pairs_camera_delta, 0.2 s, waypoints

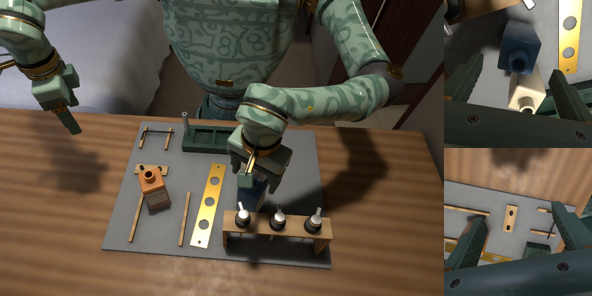R -323 -73 620, 1 58 81, -34 -76 55, 76. L 69 62 604, 1 57 82, -83 -45 33, 78. Base. Camera 695, -1 -58 -82

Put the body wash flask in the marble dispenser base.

R: position x=+0 y=+1 z=+0 | L: position x=+0 y=+6 z=+10
